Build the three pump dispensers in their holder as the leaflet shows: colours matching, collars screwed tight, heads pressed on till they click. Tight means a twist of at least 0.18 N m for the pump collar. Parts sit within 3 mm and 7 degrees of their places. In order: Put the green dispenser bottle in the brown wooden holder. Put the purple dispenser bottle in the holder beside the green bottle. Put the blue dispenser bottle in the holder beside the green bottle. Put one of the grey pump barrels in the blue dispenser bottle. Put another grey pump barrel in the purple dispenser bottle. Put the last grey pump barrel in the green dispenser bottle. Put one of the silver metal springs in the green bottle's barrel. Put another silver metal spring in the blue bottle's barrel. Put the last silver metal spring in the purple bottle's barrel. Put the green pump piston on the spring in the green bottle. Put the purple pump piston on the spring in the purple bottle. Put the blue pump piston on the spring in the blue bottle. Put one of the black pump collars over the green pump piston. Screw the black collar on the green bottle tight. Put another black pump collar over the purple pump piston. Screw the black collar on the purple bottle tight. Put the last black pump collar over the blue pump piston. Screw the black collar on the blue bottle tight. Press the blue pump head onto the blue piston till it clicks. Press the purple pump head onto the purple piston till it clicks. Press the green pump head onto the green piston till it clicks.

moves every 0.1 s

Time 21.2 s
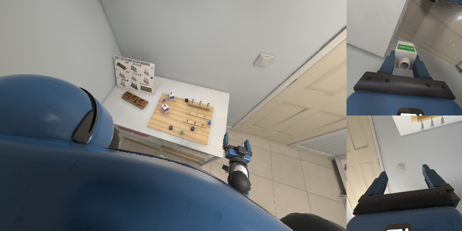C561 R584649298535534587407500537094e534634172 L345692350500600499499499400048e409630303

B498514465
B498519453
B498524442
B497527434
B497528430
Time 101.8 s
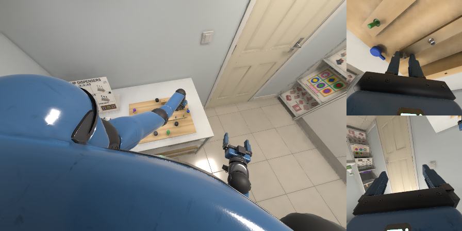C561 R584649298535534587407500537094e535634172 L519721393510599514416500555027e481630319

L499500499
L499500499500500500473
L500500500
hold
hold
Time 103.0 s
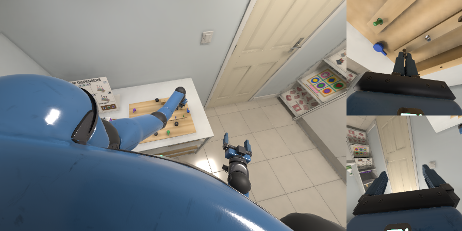C561 R584649298535534587407500537094e535634172 L518716392510598514416500555009e479633315

L462480492500491500500
L452485490500489500500
L448489489500488500500
L446491489500487500500
L446492489499487501500
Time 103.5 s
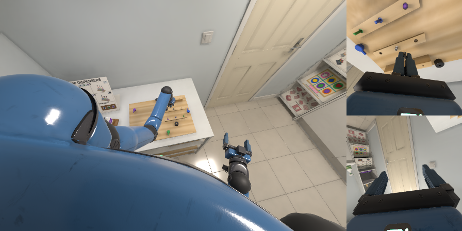C561 R584649298535534587407500537094e535634172 L491707387507598517406501534009e467644301

L447491489499488501500
L446491489500488501500
L446491489500487501500
L446491489500487500500
L447490489500487500500
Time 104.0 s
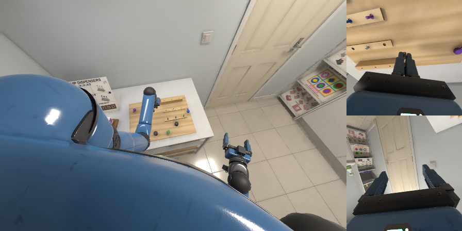C561 R584649298535534587407500537094e535634172 L464702382503598518401501514009e457648292

L447491489499488501500
L447491490499488501500
L447491489500487500500
L447490489500487500500
L447490489500488501500
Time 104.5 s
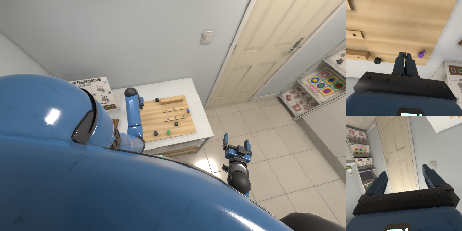C561 R584649298535534587407500537094e535634172 L432696375499598518401501487009e451649288

L448490490500488501500
L448490490500488501500
L447490490499488501500
L447491489499488500500
L447491489500487500500
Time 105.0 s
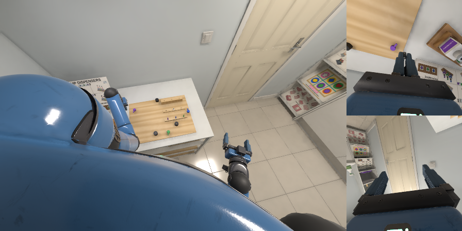C561 R584649298535534587407500537094e535634172 L403691369495599516406501465009e444648290

L447490489500487501500
L448490489500488501500
L448490489500488500500
L448490489500488500500
L448490489500488501500
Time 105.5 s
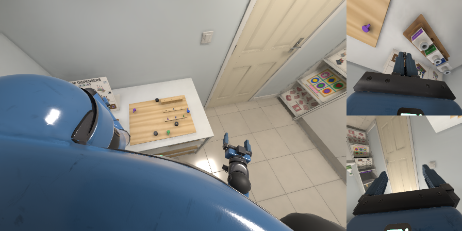C561 R584649298535534587407500537094e535634172 L377686364492599515416501446009e432644295

L448490489500487501500
L447489489500487500500
L447489489500488500500
L448490489500488501500
L448490489499488501500
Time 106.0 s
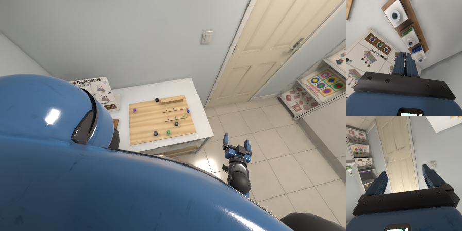C561 R584649298535534587407500537094e535634172 L345681357488599512433501426009e416635300

L449491489500488501500
L453497490500489500500
L461506491500491500500
L478512495500494501500
L493516499
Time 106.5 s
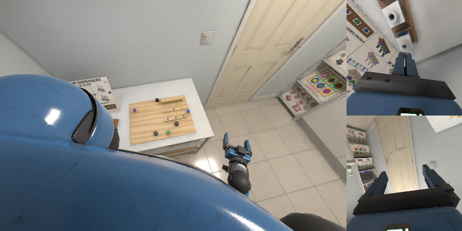C561 R584649298535534587407500537094e535634172 L326682353486599510445501416009e401623303

L500513501
L502507501
L502504500
hold
L500501500
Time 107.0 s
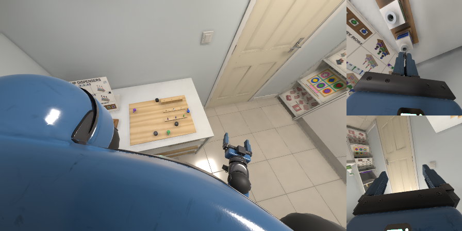C561 R584649298535534587407500537094e535634172 L326686353486598510445500416009e400623303

hold
L500500500
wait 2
L500504500
L500509500
L500511500
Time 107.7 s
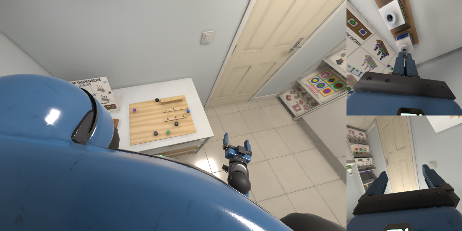C561 R584649298535534587407500537094e535634172 L325688353486598510445500416009e400622303

L500510500
L500507500
L500504500
L500502500
hold
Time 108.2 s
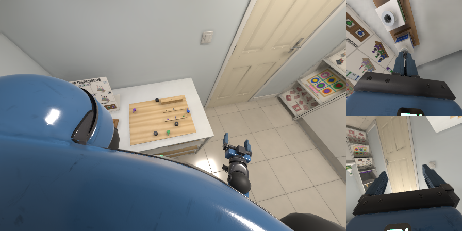C561 R584649298535534587407500537094e535634172 L325692353486598510445500416009e400622303

hold
hold
L500503500
L500505500500500500515
L500504500
hold
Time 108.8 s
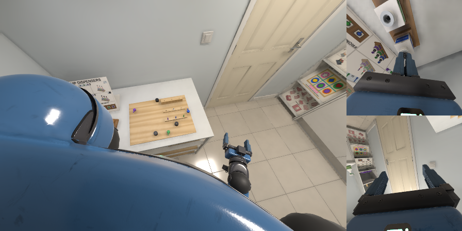C561 R584649298535534587407500537094e535634172 L325694353486598510445500416013e399621304

hold
L500497500
L500486500
L503476500500501500500
L516475503500504499500
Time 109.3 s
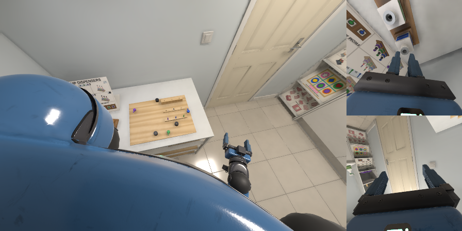C561 R584649298535534587407500537094e535634172 L326688353485598510445500416024e401623303

L532481506499507499500
L544493509499509499500
L551503511499510499500
L553508511498511499500
L553508511498511499503
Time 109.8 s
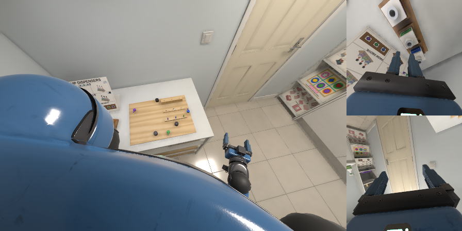C561 R584649298535534587407500537094e535634172 L349685358488599510432500427024e416635300

L553508511499511498500
L553508511499512498500
L552508510499512499500
L552508510499511499500
L552508511499511498500
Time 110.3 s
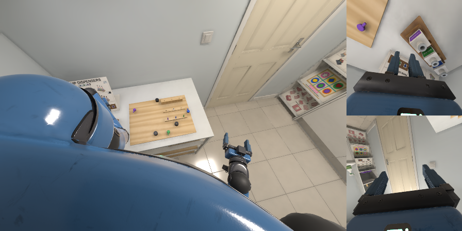C561 R584649298535534587407500537094e535634172 L378689364492599510418499443027e432643296

L552507511498511498500
L552507510498511499500
L551507511499511499500
L551507511499511498500
L552508510499511498500
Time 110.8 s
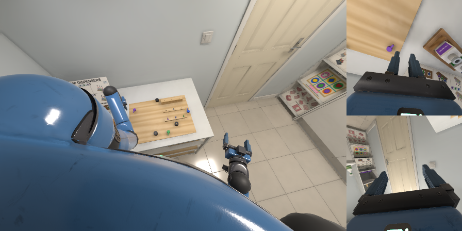C561 R584649298535534587407500537094e535634172 L407693370496600508407500462027e443646293

L551507510499511499500
L552507510499511500500
L551507510499511500500
L551507511499511499500
L551507511498511499500
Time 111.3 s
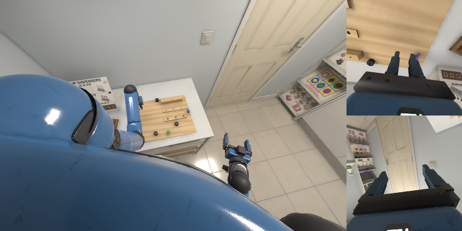C561 R584649298535534587407500537094e535634172 L435697375498600507402499482027e451647293

L552507511498511499500
L552507511499511500500
L551507510499511500500
L551507510499511499500
L551506510499511499500
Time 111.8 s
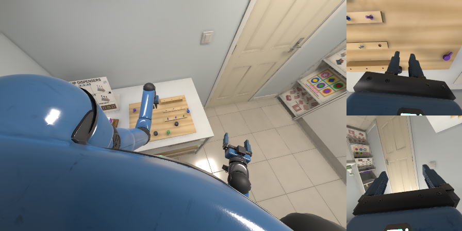C561 R584649298535534587407500537094e535634172 L461701380499600504400499501027e458645299

L551506510498511499500
L551507510499511499500
L552507511499511500500
L550508510499511500500
L543513509499509499500
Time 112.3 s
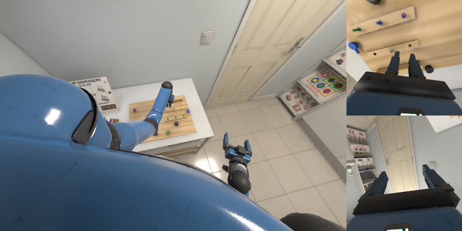C561 R584649298535534587407500537094e535634172 L490705386499600501403499523027e469639310

L533519506499507499500
L519519503
L506517501
L499512500500501500500
L498506500
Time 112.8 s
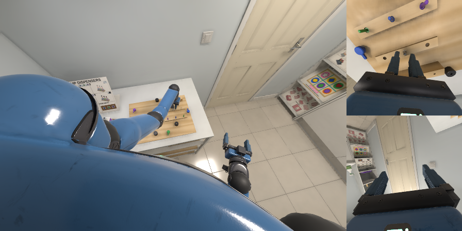C561 R584649298535534587407500537094e535634172 L501715388500600500405500531027e475634317

L499503500
L500502500
hold
L500500500
hold
hold
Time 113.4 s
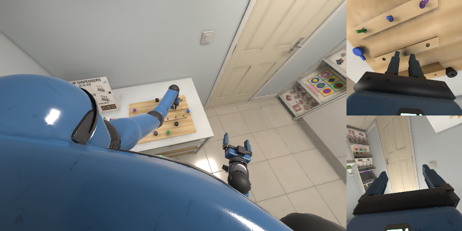C561 R584649298535534587407500537094e535634172 L501716388500600500405500532027e475634317

hold
L500500500
L500501500
L500507500
L499513500
L499512499
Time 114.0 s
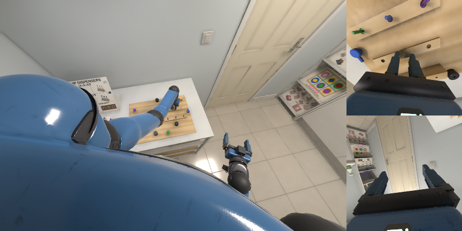C561 R584649298535534587407500537094e535634172 L501719388500600500405500532027e475633318

L500507500
L500503500
hold
hold
L500500500500500500473
hold
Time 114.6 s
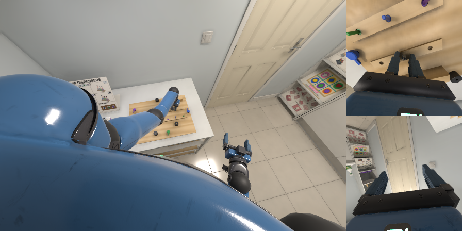C561 R584649298535534587407500537094e535634172 L501721388500600500405500532027e475632319

hold
hold
hold
hold
hold
hold
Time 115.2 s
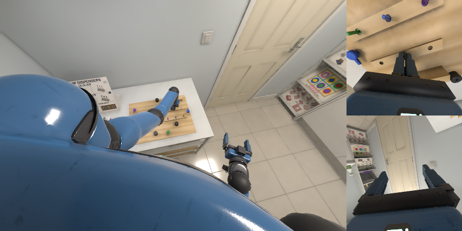C561 R584649298535534587407500537094e535634172 L501721388500600500405500532009e476632319

L500488500
L497476499500499500500
L483475495500496500500
L466479490500492500500
L455484487500490500500
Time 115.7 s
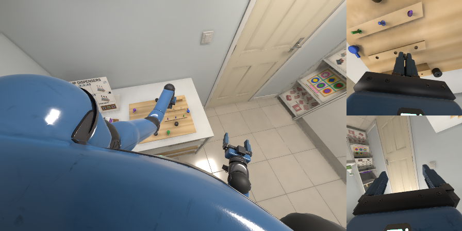C561 R584649298535534587407500537094e535634172 L494711386500600500403500526009e470638311

L451488486500489500500
L450490486499489500500
L450490486499489500500
L450490486500488500500
L450490486500488501500
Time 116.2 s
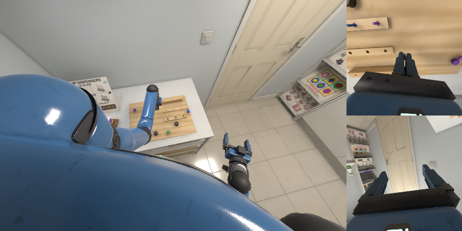C561 R584649298535534587407500537094e535634172 L464705378501600501400501502009e459645299

L450490486499489501500
L450490485499489501500
L450490486500489500500
L450491486500488500500
L450490486500488501500
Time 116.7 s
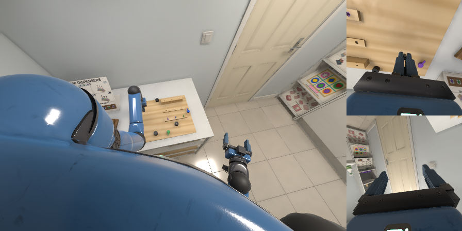C561 R584649298535534587407500537094e535634172 L437699370501600500402501481009e452648292

L451490486499489501500
L451490486499489501500
L451489487500489501500
L450490487500489500500
L450490487500489500500
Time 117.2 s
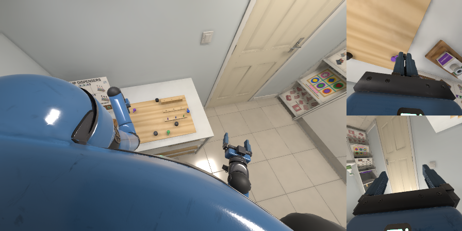C561 R584649298535534587407500537094e535634172 L409694363501600500408501460009e444647292

L451490486500489501500
L451490486499489501500
L451489486499489500500
L451489487500489500500
L454490487500489501500
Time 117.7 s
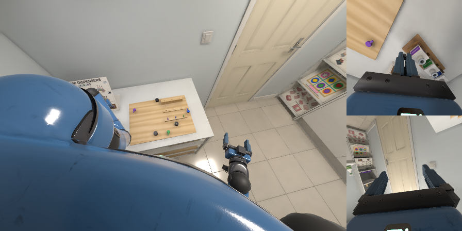C561 R584649298535534587407500537094e535634172 L385689356501600500417501444009e433644294

L458491488500490501500
L469493491500493501500
L480496495500496500500
L489497497500497500500
L495498498
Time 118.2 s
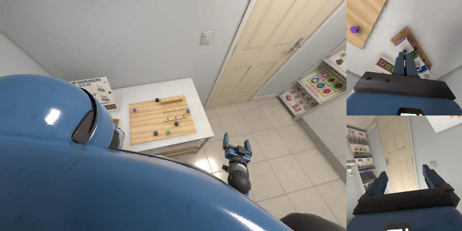C561 R584649298535534587407500537094e535634172 L370686352501600500425501434009e425641296

L497499499
hold
hold
hold
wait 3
L500505500
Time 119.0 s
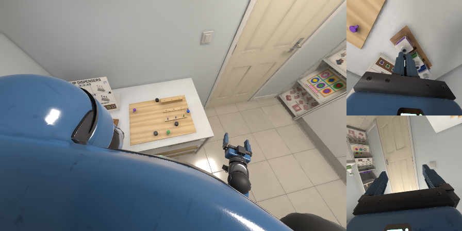C561 R584649298535534587407500537094e535634172 L369685352500600500425500434009e425641296

L500511499
L500513499
L500512500
L500510500500499501500
L500506500
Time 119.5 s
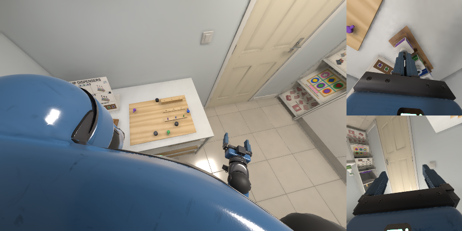C561 R584649298535534587407500537094e535634172 L369692351500600500426500433009e426641296

L501503500500500500500
hold
hold
hold
L500503500
L500506500500500500515
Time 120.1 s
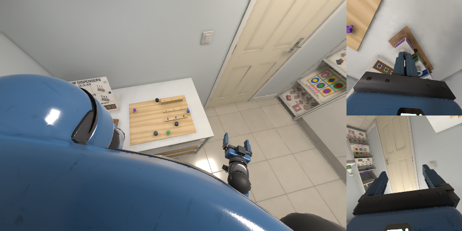C561 R584649298535534587407500537094e535634172 L369693351500600500426500433009e426641296

hold
hold
hold
hold
hold
